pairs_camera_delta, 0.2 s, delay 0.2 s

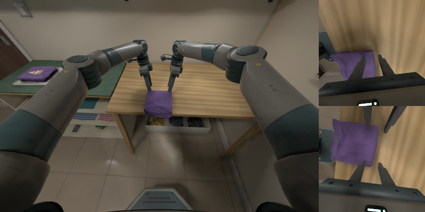R 70 -127 808, -16 71 68, 3 -69 73, 49. L -65 -131 811, 16 73 67, 4 -68 73, 49. Base. Head 0 48. Camera 576, 0 -67 -75

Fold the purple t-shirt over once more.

R: position x=+0 y=+19 z=+27 | L: position x=+0 y=+20 z=+27 rotation rx=+0.3 ry=-0.2 rz=+0.0 | base forward=+0 left=+0 turn_left=+0.0 | head pan=+0.1 tilt=+0.0
